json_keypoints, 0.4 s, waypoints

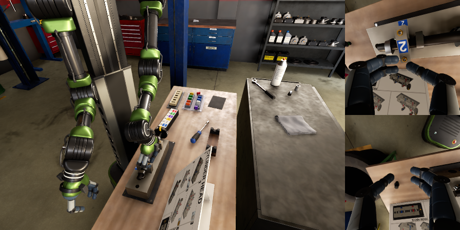R 442 -432 942, 0 1 -100, -43 90 1, 35, tips 0 -27 146, 12 25 147, -12 25 147. L 464 -157 928, 5 -17 -98, -26 95 -18, 13, tips 0 16 130, 12 -15 130, -12 -15 130. Base. Camera 907 -402 1599, -59 52 -62, 68 73 -2
{"right": {"points": [441.6, -432.8, 1061.7, 453.2, -456.7, 941.5, 430.0, -407.4, 941.8], "thumb": [0.0, -26.6, 145.6], "index": [11.5, 25.1, 146.7], "middle": [-11.5, 25.0, 146.7]}, "left": {"points": [457.1, -135.8, 1046.3, 459.2, -140.8, 925.3, 467.8, -172.4, 931.3], "thumb": [0.0, 15.6, 129.5], "index": [11.5, -15.1, 130.4], "middle": [-11.5, -14.5, 130.4]}, "base": [0.0, 0.0, 0.000]}

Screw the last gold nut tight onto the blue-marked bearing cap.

{"right": {"points": [441.7, -432.5, 1061.7, 453.3, -456.5, 941.6, 430.0, -407.0, 941.9], "thumb": [0.0, -27.1, 145.8], "index": [11.5, 25.2, 146.6], "middle": [-11.5, 25.1, 146.6]}, "left": {"points": [440.0, -144.3, 1046.3, 444.9, -145.1, 925.3, 476.2, -155.2, 931.2], "thumb": [0.0, 15.3, 129.6], "index": [11.5, -14.8, 130.2], "middle": [-11.5, -14.2, 130.6]}, "base": [0.1, -0.1, 0.000]}
